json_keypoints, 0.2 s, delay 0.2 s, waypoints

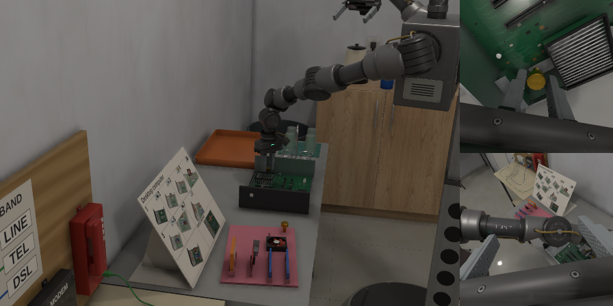R 331 25 668, 26 83 -50, 95 -30 -1, 110. L 606 64 61, 0 0 -100, 48 88 0, 28. Base. Camera -127 1975 893, 40 -85 -35, -90 -43 1
{"right": {"points": [300.5, -74.4, 727.5, 269.4, 44.5, 668.1, 393.4, 5.3, 667.0]}, "left": {"points": [606.1, 63.5, 180.8, 617.9, 84.9, 60.9, 594.9, 42.6, 60.8]}, "base": [0.0, 0.0, 0.000]}

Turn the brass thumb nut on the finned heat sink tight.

{"right": {"points": [300.4, -74.9, 727.5, 269.3, 44.0, 668.2, 393.3, 4.8, 667.1]}, "left": {"points": [606.1, 64.5, 180.8, 604.9, 74.2, 60.8, 605.9, 54.1, 60.9]}, "base": [0.6, 0.0, -0.001]}
